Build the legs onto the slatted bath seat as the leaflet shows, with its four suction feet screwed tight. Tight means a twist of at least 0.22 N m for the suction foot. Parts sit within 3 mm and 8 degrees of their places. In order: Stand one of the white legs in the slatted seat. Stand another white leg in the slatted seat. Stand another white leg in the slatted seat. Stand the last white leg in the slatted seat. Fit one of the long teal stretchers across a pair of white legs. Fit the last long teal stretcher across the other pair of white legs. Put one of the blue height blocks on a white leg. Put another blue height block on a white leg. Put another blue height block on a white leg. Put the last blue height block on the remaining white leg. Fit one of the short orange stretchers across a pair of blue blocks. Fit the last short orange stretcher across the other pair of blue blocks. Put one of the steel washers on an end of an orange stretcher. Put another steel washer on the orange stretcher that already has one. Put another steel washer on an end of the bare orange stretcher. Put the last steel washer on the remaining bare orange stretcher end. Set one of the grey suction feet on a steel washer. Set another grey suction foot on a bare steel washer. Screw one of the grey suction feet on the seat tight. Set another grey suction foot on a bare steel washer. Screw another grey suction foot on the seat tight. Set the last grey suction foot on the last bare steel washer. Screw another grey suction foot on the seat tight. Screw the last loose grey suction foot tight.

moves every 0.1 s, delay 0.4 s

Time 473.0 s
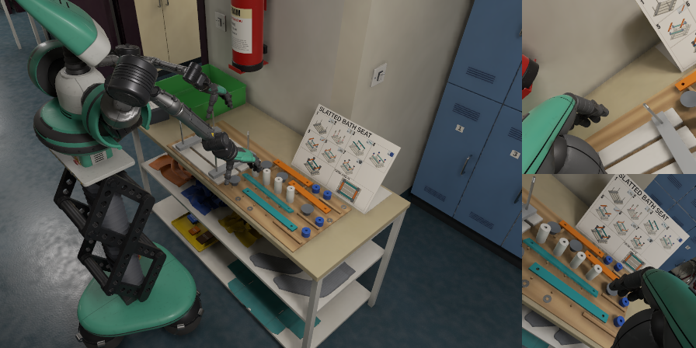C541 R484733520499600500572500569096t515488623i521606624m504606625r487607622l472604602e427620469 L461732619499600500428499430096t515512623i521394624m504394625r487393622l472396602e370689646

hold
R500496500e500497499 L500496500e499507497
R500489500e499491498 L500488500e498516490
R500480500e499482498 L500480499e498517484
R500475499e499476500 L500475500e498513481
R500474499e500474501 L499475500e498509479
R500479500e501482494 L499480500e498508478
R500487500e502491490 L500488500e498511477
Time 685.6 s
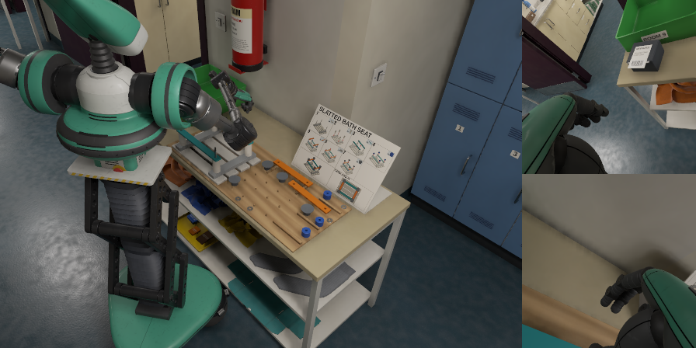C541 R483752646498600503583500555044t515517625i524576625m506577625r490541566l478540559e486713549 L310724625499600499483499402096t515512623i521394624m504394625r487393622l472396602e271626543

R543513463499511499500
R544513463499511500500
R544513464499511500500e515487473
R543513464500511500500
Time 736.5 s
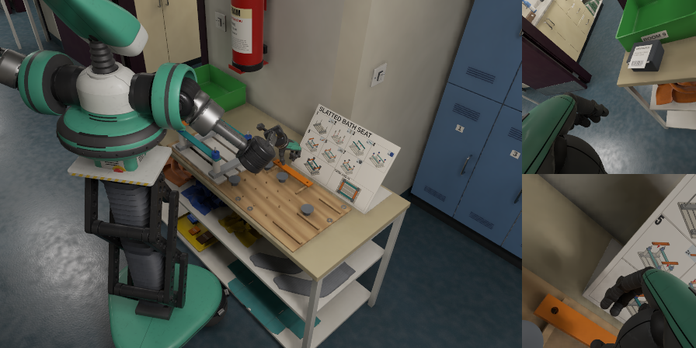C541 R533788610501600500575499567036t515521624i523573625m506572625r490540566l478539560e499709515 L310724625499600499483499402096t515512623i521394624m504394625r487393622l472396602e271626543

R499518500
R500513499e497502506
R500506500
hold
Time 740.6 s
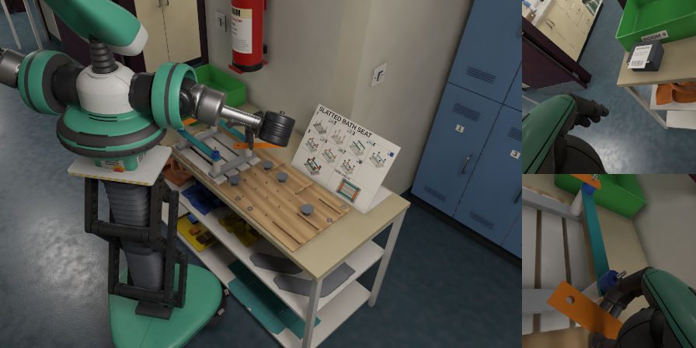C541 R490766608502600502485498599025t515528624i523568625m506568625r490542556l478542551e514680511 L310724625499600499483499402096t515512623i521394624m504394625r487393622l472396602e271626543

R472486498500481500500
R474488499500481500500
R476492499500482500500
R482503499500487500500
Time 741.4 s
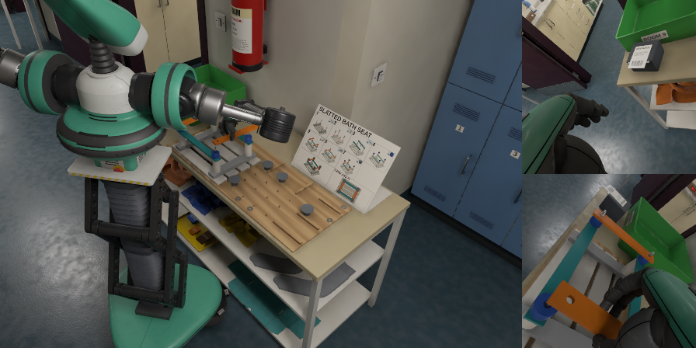C541 R467755607502600504435498576025t515528624i523568625m506568625r490542556l478542551e514682515 L310724625499600499483499402096t515512623i521394624m504394625r487393622l472396602e271626543

hold
R501502500
R501506500501500500500
R501508500
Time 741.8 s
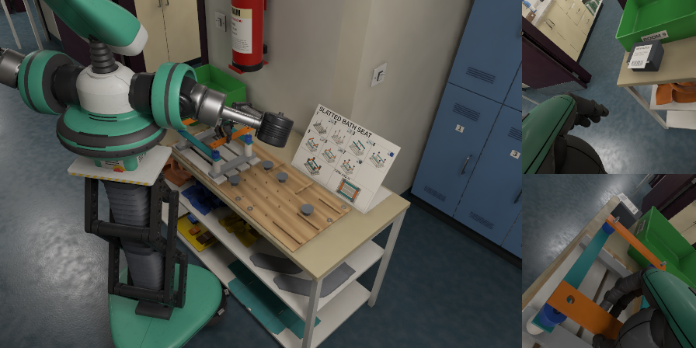C541 R465759607502600504433498574025t515528624i523568625m506568625r490542556l478542551e513685516 L311724625499600499483499402096t515512623i521394624m504394625r487393622l472396602e271626543

R500508500
R500510500
R500514499
R500513499
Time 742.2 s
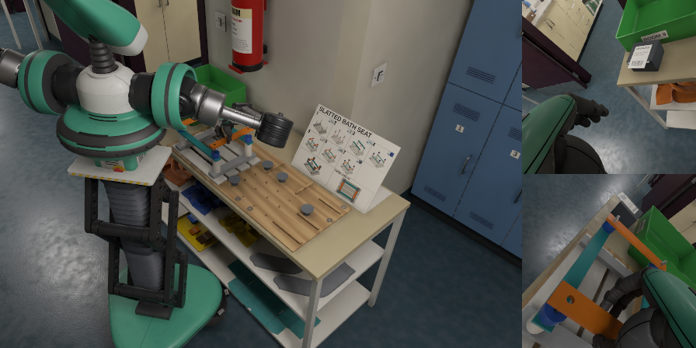C541 R465761607502600505433498574025t515528624i523568625m506568625r490542556l478542551e513686516 L310724625499600499483499402096t515512623i521394624m504394625r487393622l472396602e271626543

R500510500
R500505500
hold
hold
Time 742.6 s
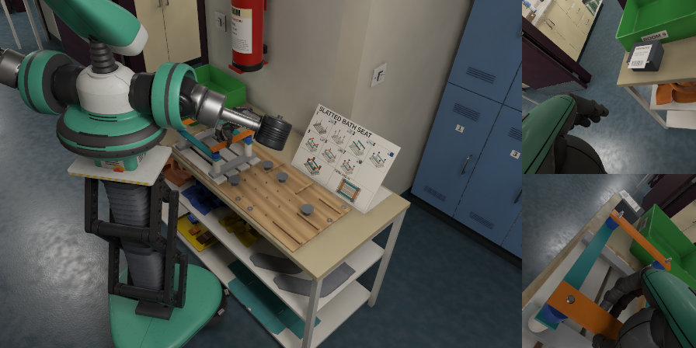C541 R466765607502600505433498574025t515528624i523568625m506568625r490542556l478542551e512688516 L310724625499600499483499402096t515512623i521394624m504394625r487393622l472396602e271626543

hold
R500500500t500509498i500496499m500495498
Rt501500500i500499500m500499500
Rt500499500i500501500m500501500
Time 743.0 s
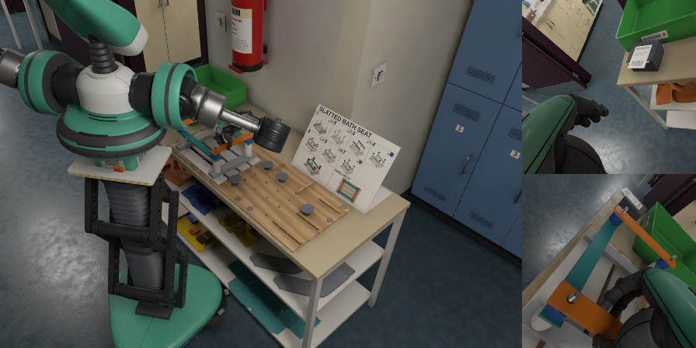C541 R465768607502600505433498574025t515528624i524568625m506568625r490542556l478542551e511690516 L310724625499600499483499402096t515512623i521394624m504394625r487393622l472396602e271626543

Rt500499500i500502500m500502500
Rt500499500i500503500m500502500
Rt500498500i500503500m500503500
Rt500493500i500505500m500505500r500500503l500499503
Rr500499503
Rm500503500r500498507l501498506
Rl501499503
Rr500500504l500500503
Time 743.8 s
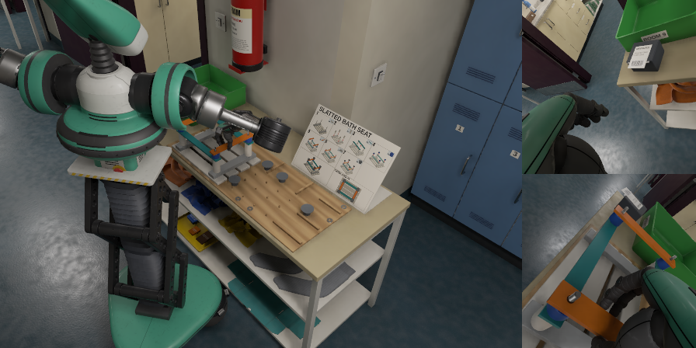C541 R466768607502600505433498574034t515523624i524572625m506572625r490542556l478542551e511690516 L311724625499600499483499402096t515512623i521394624m504394625r487393622l472396602e271626543

Rr500500502l500500502
R500497500r500500502
R500492500r500500502
R500488500r500500502l501500501
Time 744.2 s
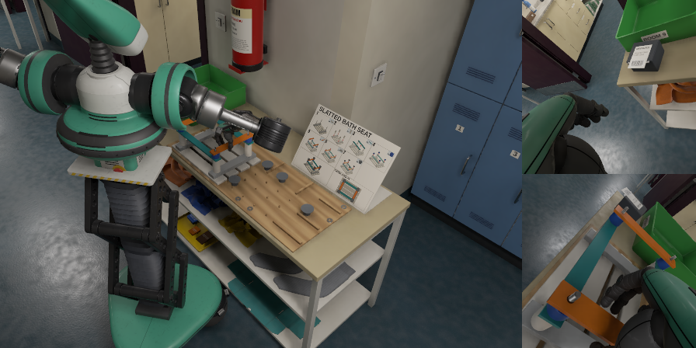C541 R465768607502600505433498574041t515519624i524575625m506575625r490540563l478540556e511690516 L310724625499600499483499402096t515512623i521394624m504394625r487393622l472396602e271626543

R500487500
R500490500
Rl500499501
hold
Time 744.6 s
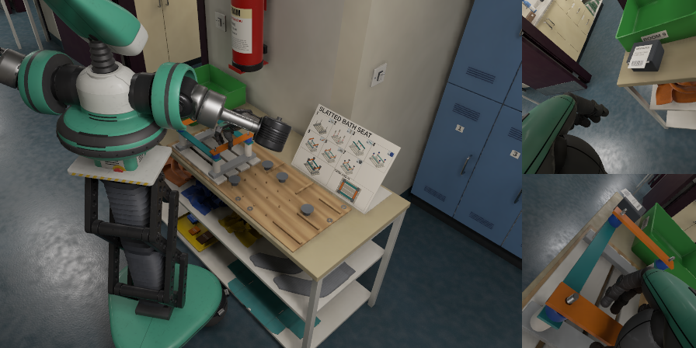C541 R465765607502600505433498574041t515519624i524575625m506575625r490540565l478540558e512688516 L310724625499600499483499402096t515512623i521394624m504394625r487393622l472396602e271626543

hold
Rt500499501i500502501
Rt499493502i498509502m499490495
Rt500482501i496520501m498477480
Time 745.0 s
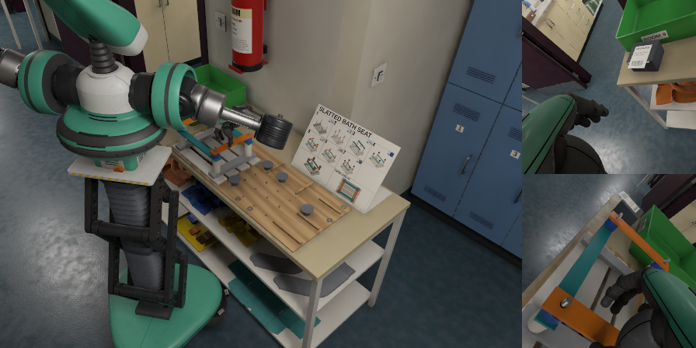C541 R465763607502600505433498574041t515519624i524575625m506575625r490540566l478539560e512687516 L310724625499600499483499402096t515512623i521394624m504394625r487393622l472396602e271626543

Rt500476499i494522499m499471461
Rt500477497i494519497m501480457
Ri495512497m501493472
hold
Rm500500496
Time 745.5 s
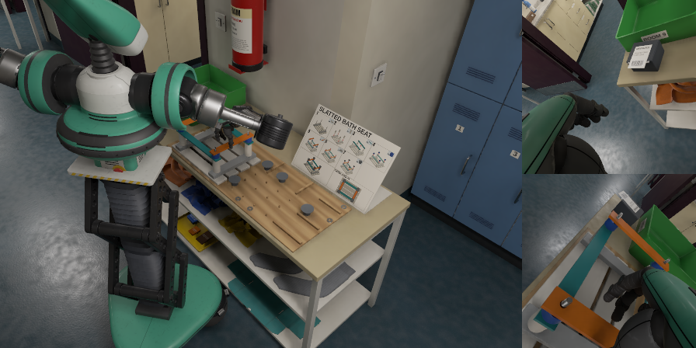C541 R465763607502600505433498574052t515507626i521590627m504557612r490540566l478539560e512687516 L310724625499600499483499402096t515512623i521394624m504394625r487393622l472396602e271626543

hold
R501497500500501500500t500511502i500494502
R502493498500504501500t501516501i500489502
R503493497500509501500t501515498i500489502
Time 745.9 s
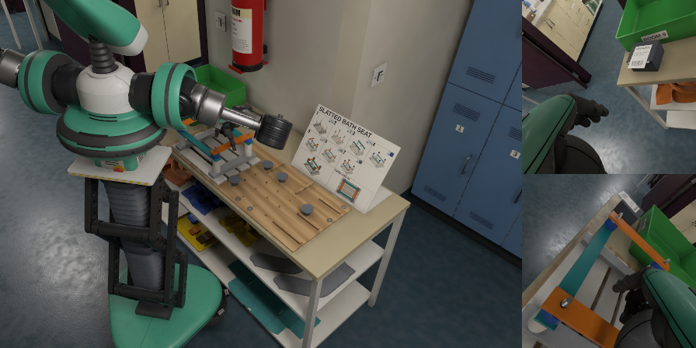C541 R465763607502600505433498574072t515488623i515606624m506544575r490540566l478539560e512687516 L310724625499600499483499402096t515512623i521394624m504394625r487393622l472396602e271626543

R504497495500515501500t500511492i500489497
R505501494500519501500t500511485i500490492
R506503493500520501500t500510485i500489487
R506504493500520501500t501511490i501489485
R506505493500521501500t500505496i501489490
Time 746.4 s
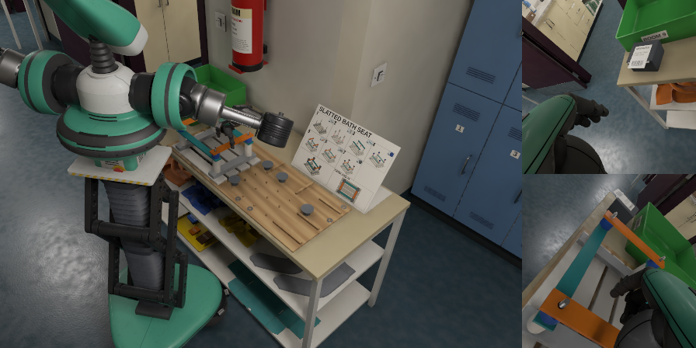C541 R466761606502600505439497579049t515505623i515594626m506544574r490540566l478539560e514683514 L310724625499600499483499402096t515512623i521394624m504394625r487393622l472396602e271626543

R505505493500521501500t500503498i501491495
R505504493500521500500t501504500i501498499
R505504492500521500500t501500500i500499500
R505505491500521500500t500502500i500497499m501500498r500500498l501500499
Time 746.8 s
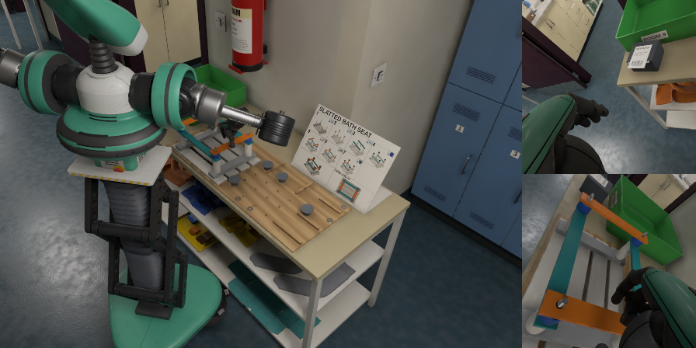C541 R469762604501600504464496593028t516518607i516578610m506544574r490540566l478539560e514681510 L310724625499600499483499402096t515512623i521394624m504394625r487393622l472396602e271626543

R505506491500521501500t500499500i500498500m501500500r501500500l501500500
R505505491500520501500m500500501r501500500
R505505490500520500500t500503499i500497499m500500499r500500499l500500499
R504505490500520500500t500501500i500499500m500500501r499500500l500501500
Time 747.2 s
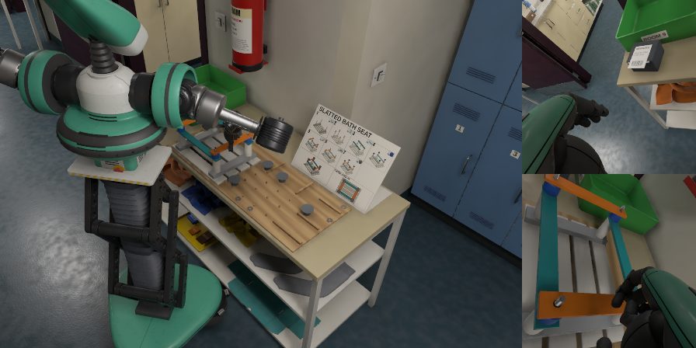C541 R471764601501600504489496599023t517521607i517573608m506544574r490540566l478539560e512685506 L310724625499600499483499402096t515512623i521394624m504394625r487393622l472396602e271626543

R504505490499521500500t500503499i500497499m500500499r499500499l500501499
R504505490499521501500t501501500i500502500m500500501r500500501l500500501
R504505490500520501500i500502500
R504505490500520500500e483518491
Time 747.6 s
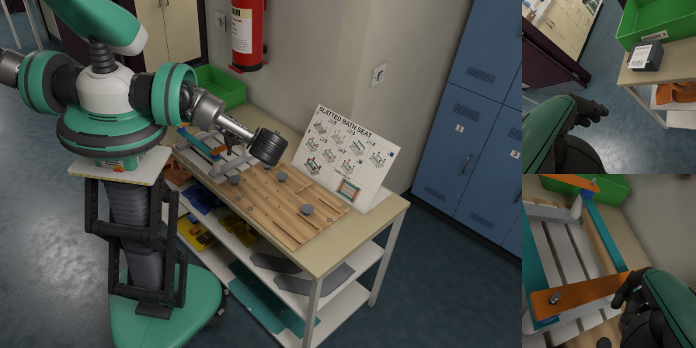C541 R473766597501600504518496598021t516521606i517571607m506544574r491540566l479539559e507692500 L310724625499600499483499402096t515512623i521394624m504394625r487393622l472396602e271626543

R504505489499520500500t500499500e483518493
R503505488499520500500e482517493
R503505487500520500500e481517493
R503505487500521500500e481516494
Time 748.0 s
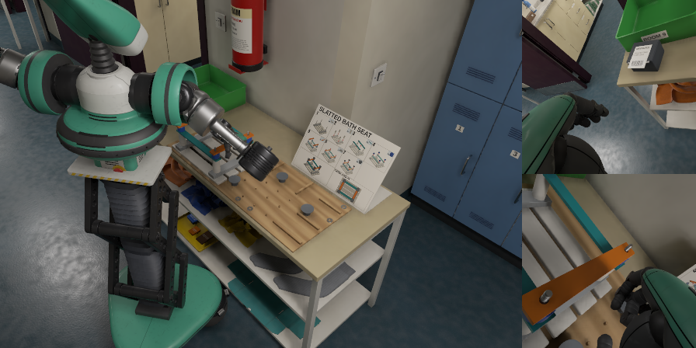C541 R474768593500600503546497589019t517523606i517570607m506544574r490540566l479539559e500701494 L310724625499600499483499402096t515512623i521394624m504394625r487393622l472396602e271626543

R503506487499521500500
R503505487499520500500
R503505487499520501500
R503504486500520501500
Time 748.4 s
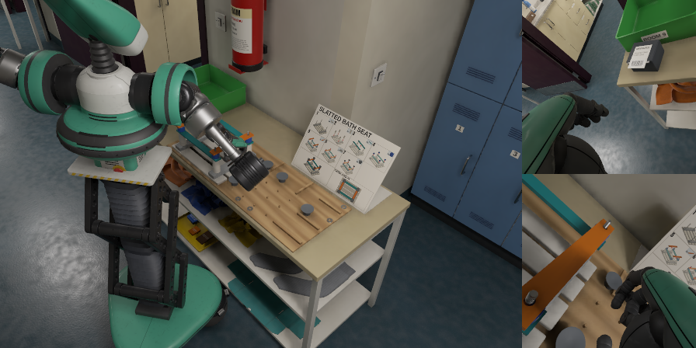C541 R476770588501600503572498569020t517523606i517571607m506544574r490540566l479539560e491709491 L310724625499600499483499401096t515512623i521394624m504394625r487393622l472396602e271626543

R502504486500520500500
R502505486499520500500
R502505485499521500500
R503505485499521500500e483509500
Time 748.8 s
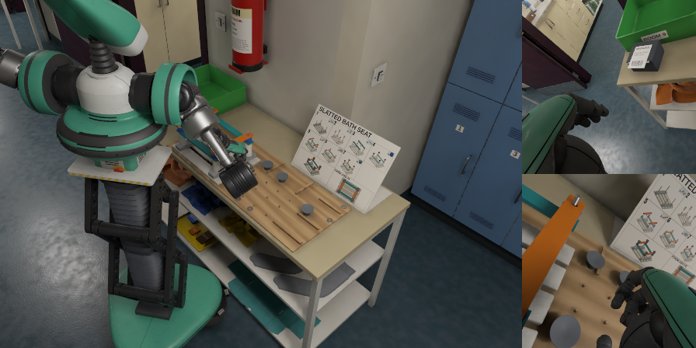C541 R478772582500600502589499546020t517523606i517571607m506544574r490540566l479539560e482715489 L310724625499600499483499402096t515512623i521394624m504394625r487393622l472396602e271626543

R503505484499520500500
R502505485499520500500
R502506484499521500500
R502506486499521500500
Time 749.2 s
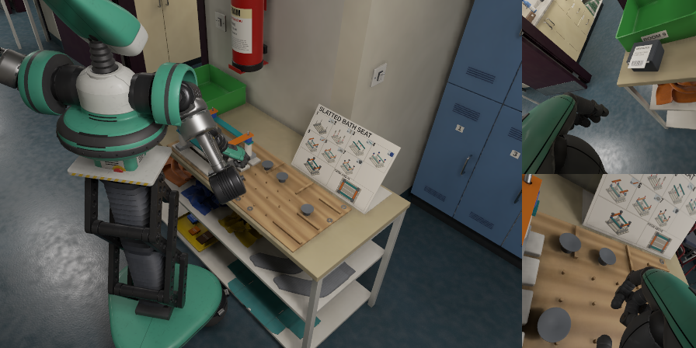C541 R478774576500600502598500518020t517523606i517571607m506544574r490540566l479539560e474719488 L310724625499600499483499402096t515512623i521394624m504394625r487393622l472396602e271626543

R502508487499520500500
R501510489499519500500
R501521490500515500500e487506504
R501538492500508500500e492504503
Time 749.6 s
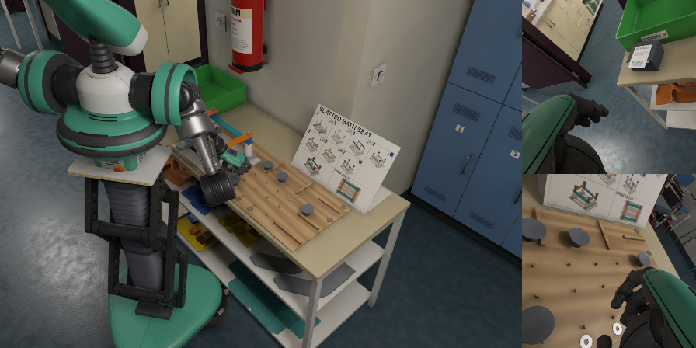C541 R479776571500600501600500492020t517523606i517571607m506544574r490540566l479539560e469721488 L310724625499600499483499402096t515512623i521394624m504394625r487393622l472396602e271626543

R501546494e495503503
R501541497e495503505
R500526499e497503504
R500512500
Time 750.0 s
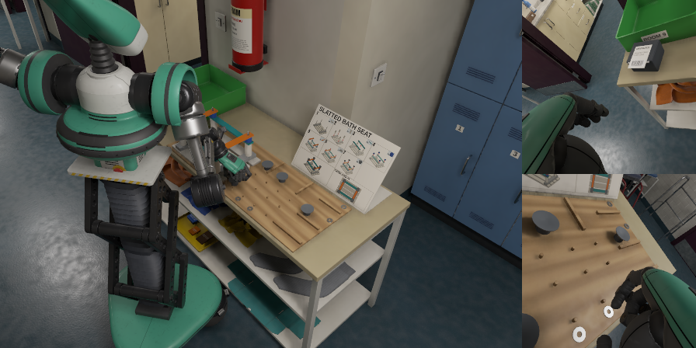C541 R480781566499600500594501467020t517523606i517571607m506544574r490540566l479539560e461725489 L310724625499600499483499401096t515512623i521394624m504394625r487393622l472396602e271626543

hold
R500499500
hold
hold
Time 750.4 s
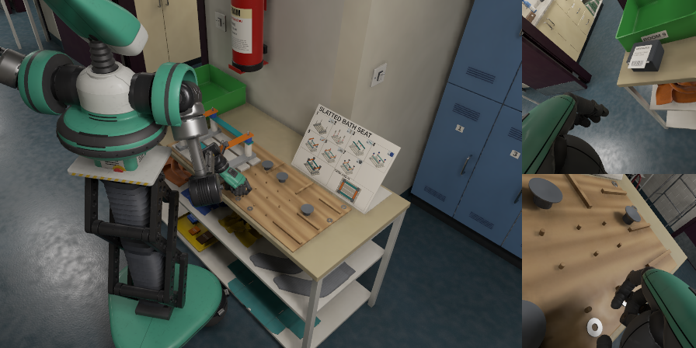C541 R480797564499600500594501465020t517523606i517571607m506544574r490540566l479539560e459726491 L311724625499600499483499402096t515512623i521394624m504394625r487393622l472396602e271626543

R502509500
R503517500
R502519500500501499500
R501515500
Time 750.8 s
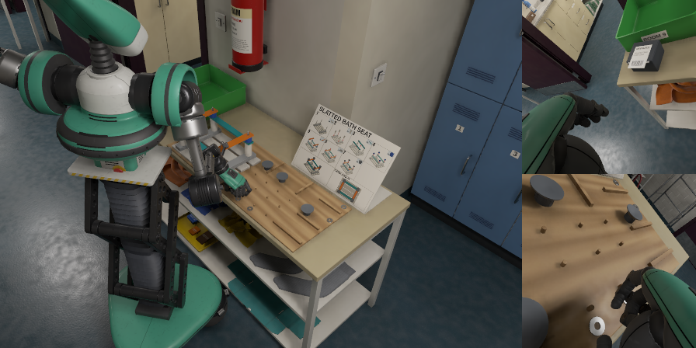C541 R480798564499600500594501465020t517523606i517571607m506544574r490540566l479539560e459726491 L310724625499600499483499402096t515512623i521394624m504394625r487393622l472396602e271626543

R500509501500500500500
hold
Ri500500501
Rt500502501i500498501
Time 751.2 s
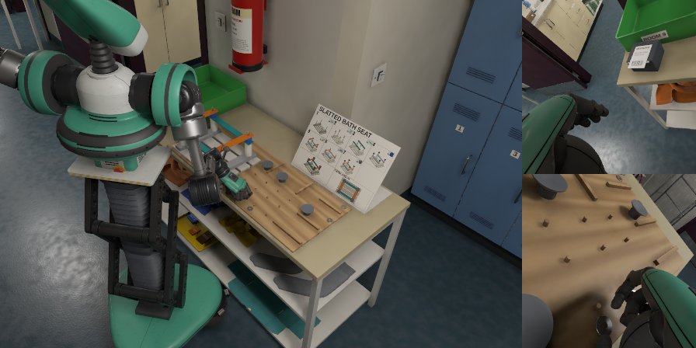C541 R481803564500600500593500464020t517523606i517571607m506544574r490540566l479539560e459727492 L310724625499600499483499402096t515512623i521394624m504394625r487393622l472396602e271626543

Rt500504501i500496501
hold
Rt500504500i500495501
Ri501495501
Ri501495500
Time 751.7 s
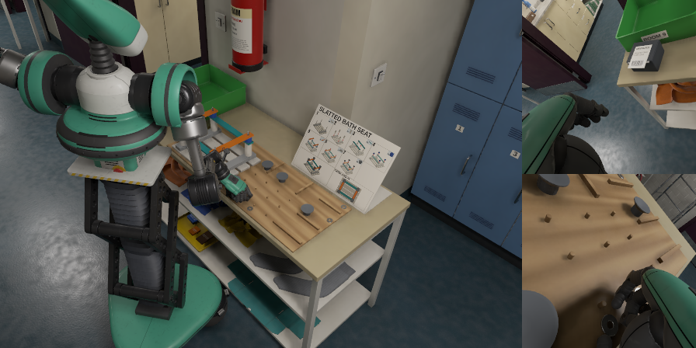C541 R481805564500600500593500464020t517523606i517571607m506544574r490540566l479539560e458727493 L310724625499600499483499402096t515512623i521394624m504394625r487393622l472396602e271626543

Rt501502500i501495500
Rt500502500i500495500
Rt500503500i500495500
Ri500498500
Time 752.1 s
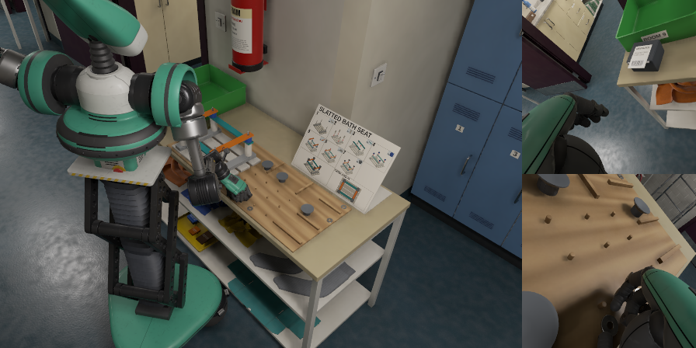C541 R481805564500600500593500464013t517527607i517567608m506544574r490540566l479539560e458727493 L310724625499600499483499402096t515512623i521394624m504394625r487393622l472396602e271626543

Rt501501499m500500499r500500499l500500499
R499502499i501497499m500500497r500500497l500500497
R499501499t501503499i501496499
R499498499m500500497r500500497
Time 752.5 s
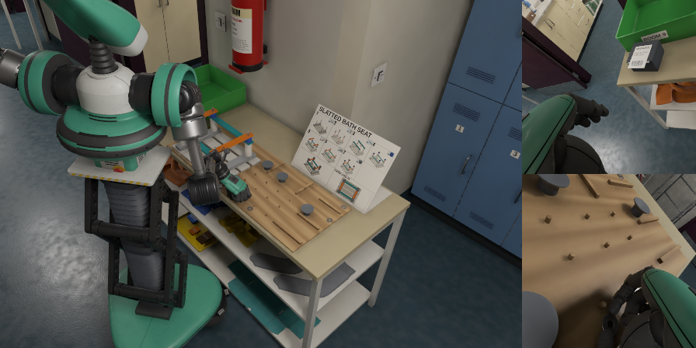C541 R481805565500600500593500464010t517529607i518564608m506544574r490540566l479539560e458727493 L310724625499600499483499402096t515512623i521394624m504394625r487393622l472396602e271626543

R499494500m500500497r500500497l501501498
R500489500
R500484500t500503498m500500497r500501498l501501498
R500481500
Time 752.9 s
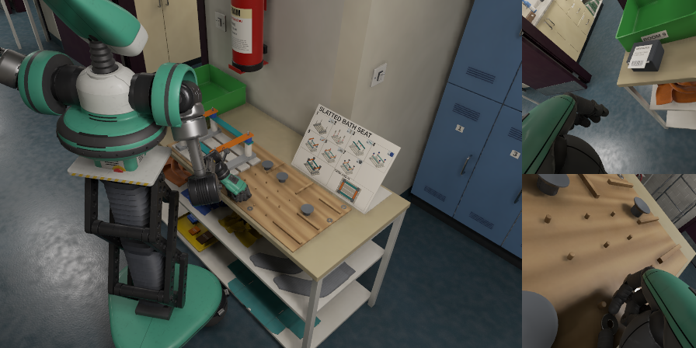C541 R481805564500600500593500464010t518529607i518563608m506544571r490540563l478539557e458727493 L310724625499600499483499401096t515512623i521394624m504394625r487393622l472396602e271626543

R500480500e505496495
R500486500t500503499i500496499m500500499r500501498l500500499
hold
hold
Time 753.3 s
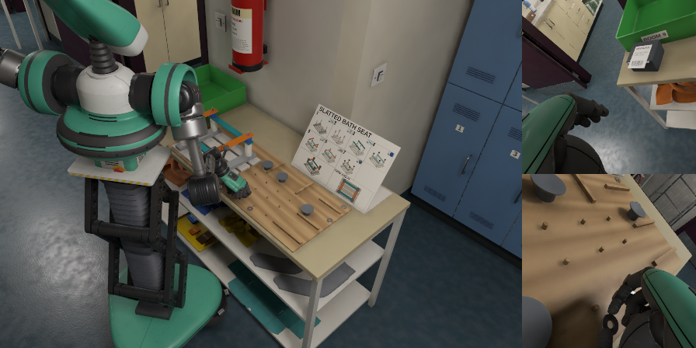C541 R481800564500600500593500464009t518529607i518562608m506544568r490541561l479540555e459727492 L310724625499600499483499401096t515512623i521394624m504394625r487393622l472396602e271626543

hold
R500488500
R501475500
R501460500
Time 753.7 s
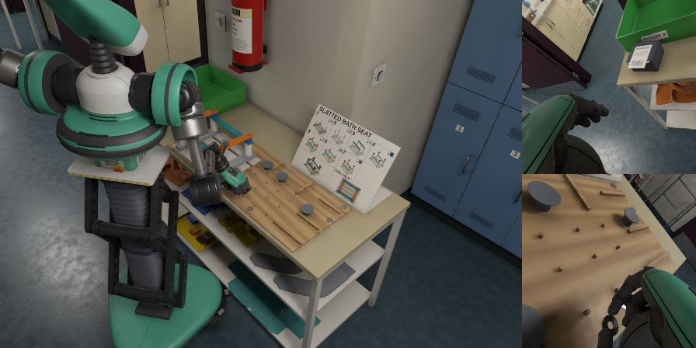C541 R481796564500600500593500464008t518530607i518562608m506544566r490542559l479540554e460726491 L310724625499600499483499402096t515512623i521394624m504394625r487393622l472396602e271626543

R500451501e507496495
R498446506e508499503
R496448514500499500500e501506513
R493459525500493499500e491512521
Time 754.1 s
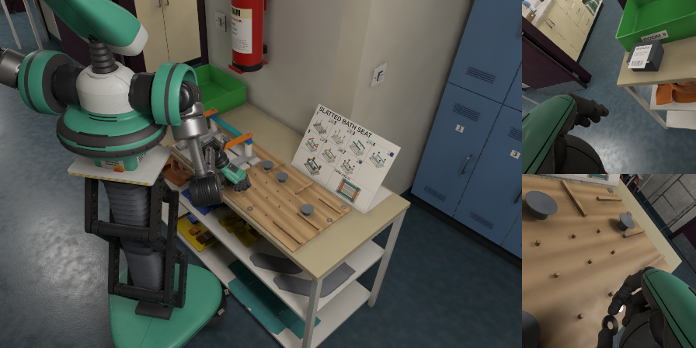C541 R481787564500600500593500464008t518530607i518562609m506544566r490542559l479540554e460725489 L310724625499600499483499402096t515512623i521394624m504394625r487393622l472396602e271626543

R490473534499486499500e485514526
R486486544499482500500e482515532
R483493551499480500500e489513537
R482498554499480500500
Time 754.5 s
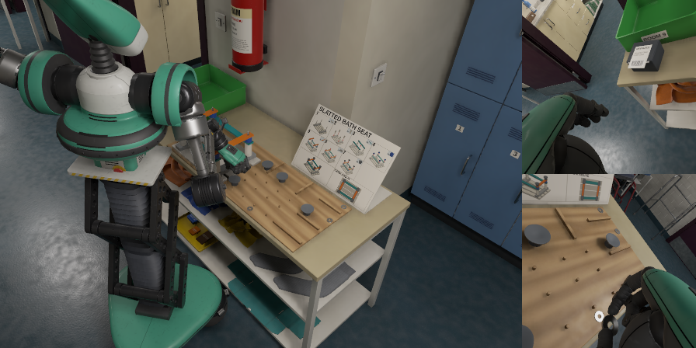C541 R480768568500600501594500466008t518530607i518562609m506544566r490542559l479540554e462725490 L310724625499600499483499401096t515512623i521394624m504394625r487393622l472396602e271626543

R483498554500480499500
R483499554500480500500
R483499555500480500500
R482499555500480500500
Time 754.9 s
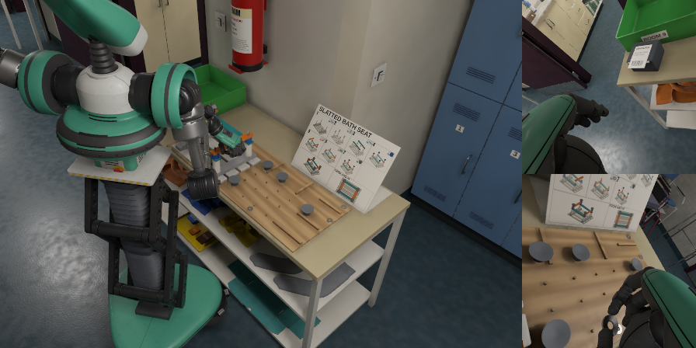C541 R474762589501600499600499494008t518530607i518562609m506544566r490542559l479540554e457732507 L310724625499600499483499401096t515512623i521394624m504394625r487393622l472396602e271626543

R482498555500480500500e506496540
R482498554500480500500e510492540
R483499554500480500500i501495497e507491539
R483499555500480501500e503489539
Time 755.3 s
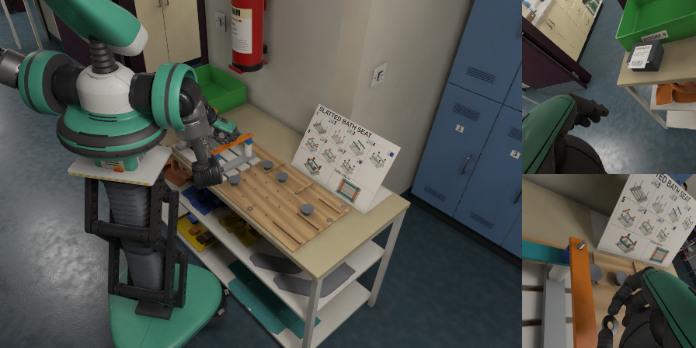C541 R467762611502600498598499522008t518530607i518562609m506544566r490542559l479540554e458732524 L311724625499600499483499402096t515512623i521394624m504394625r487393622l472396602e271626543

R482499555500480501500e507485540
R482498554501480501500e506483540
R483499554501480500500e506480539
R483499554500480501500e502477540
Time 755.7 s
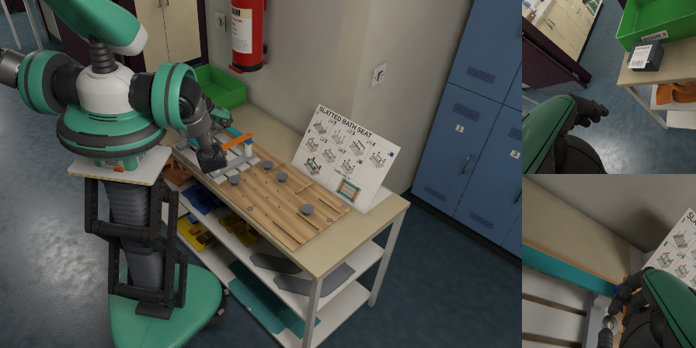C541 R461761630503600497589498545008t518530607i518562608m506544566r490542559l479540554e460730537 L310724625499600499483499402096t515512623i521394624m504394625r487393622l472396602e271626543

R484498554500480501500e496475539
R483498554500480501500e488474538
R483500551501481501500
R487505538501486501500
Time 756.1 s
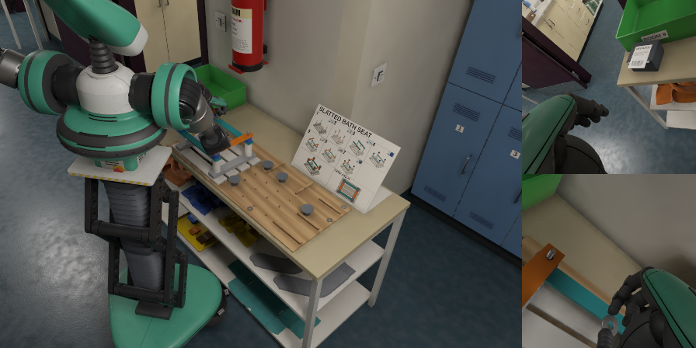C541 R454761653504600497573499568008t518530607i518562608m506544566r490542559l479540554e462723554 L310724625499600499483499401096t515512623i521394624m504394625r487393622l472396602e271626543

R493510523501491500500
R497508510
hold
R500501500501500501500
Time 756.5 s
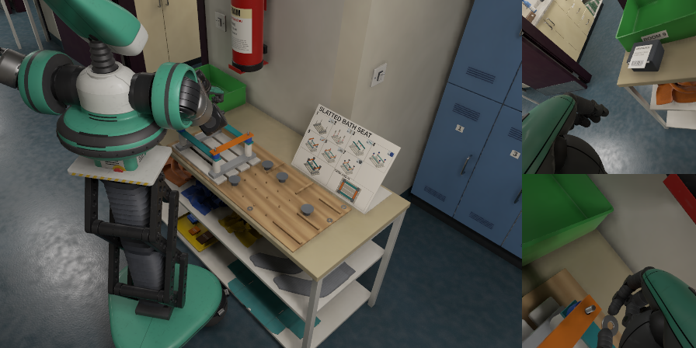C541 R447761675504600497551500586008t518530607i518562608m506544566r490542559l479540554e456710573 L310724625499600499483499401096t515512623i521394624m504394625r487393622l472396602e271626543

hold
hold
hold
hold
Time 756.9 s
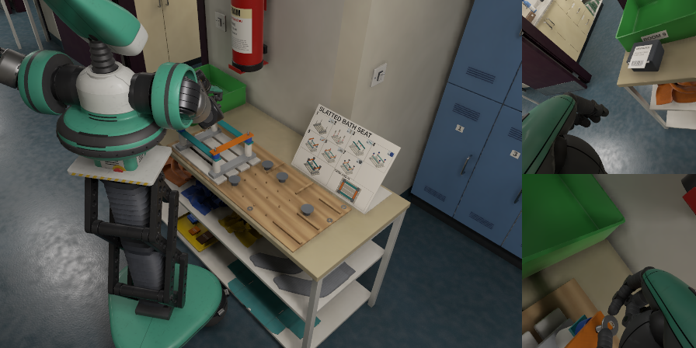C541 R446763678505600498547499588008t518530607i518562608m506544566r490542559l479540554e455708575 L311724625499600499483499402096t515512623i521394624m504394625r487393622l472396602e271626543

R500504499499500501500
R500508499t499503498
R500509500
R500509501
R500509500
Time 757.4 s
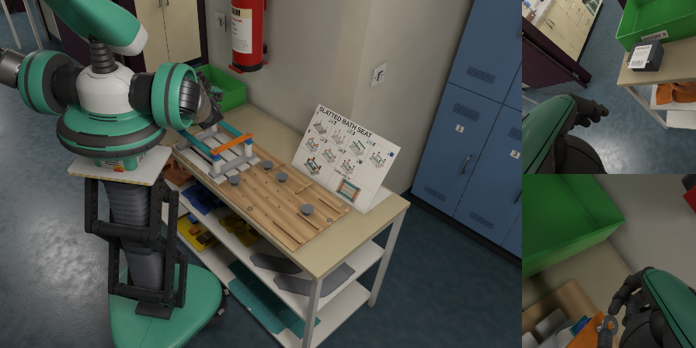C541 R446763678504600498547499588008t518530607i518562608m506544566r490542559l479540554e455708575 L310724625499600499483499401096t515512623i521394624m504394625r487393622l472396602e271626543

R500509499
hold
R501502500
R501501500499500500500
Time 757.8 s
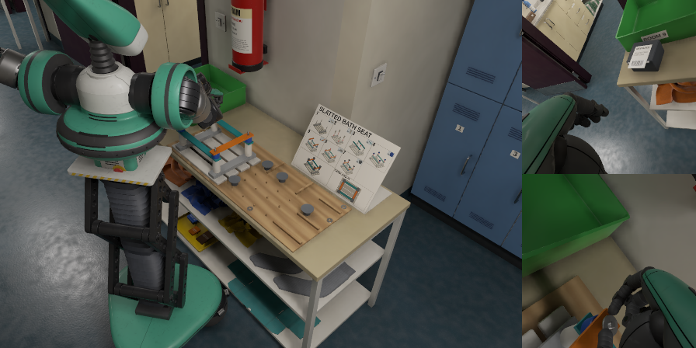C541 R446767678504600497547501588008t518530607i518562608m506544566r490542559l479540554e454708575 L310724625499600499483499402096t515512623i521394624m504394625r487393622l472396602e271626543

hold
hold
Rt499502499i501497499
Rt500501500i500499500
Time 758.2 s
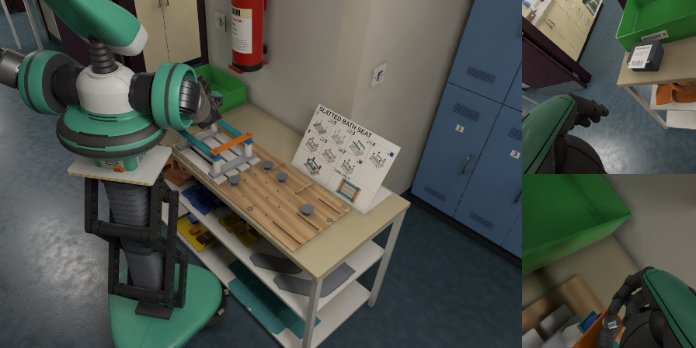C541 R446769678504600497547501588008t518530607i518562608m506544566r490542559l479540554e453708575 L310724625499600499483499401096t515512623i521394624m504394625r487393622l472396602e271626543

Rt500499500i500501500
Rt500498500
R500500500t500497500i500503500
Rt500497500i499504500
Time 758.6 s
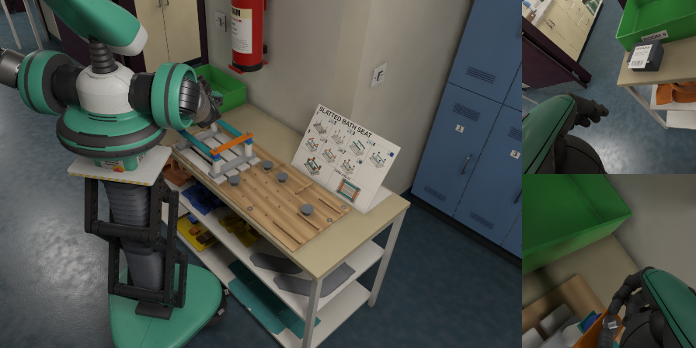C541 R446769678504600497547501588008t517530607i518562608m506544566r490542559l479540554e453708575 L310724625499600499483499402096t515512623i521394624m504394625r487393622l472396602e271626543

Rt500495500i499507500m500500501r500500501l500500501
Rt500497499i499507500m500500504r500500503l500499503
Ri499506500m500500506r500500504l500499504
Ri499504501m500500505l500499504
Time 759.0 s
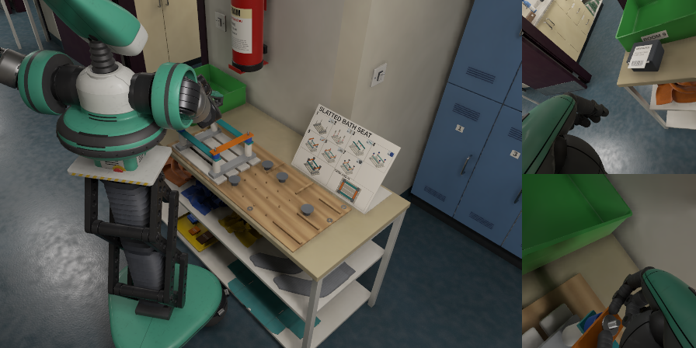C541 R446769678504600497547501588012t517527607i518564607m506544566r490542559l479540554e453708575 L310724625499600499483499402096t515512623i521394624m504394625r487393622l472396602e271626543

Rm500500504
Ri500501501r499500502l500500502
R501499499500501500500t499499500
R503493494500502500500
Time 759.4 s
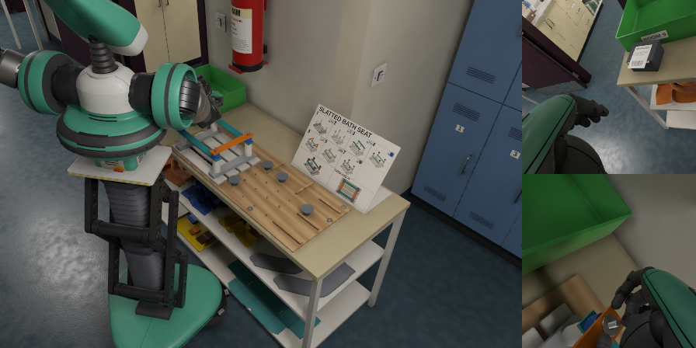C541 R446769678504600497547501588019t518524606i517571607m506544571r491541562l479539557e453708575 L310724625499600499483499402096t515512623i521394624m504394625r487393622l472396602e271626543

R506488485500504500500r500499501
R512489469501509500500i500499499
R518495455501513500500r500499501
R521500447500516500500
R521500445500516500500i500499500r500500501e523521460
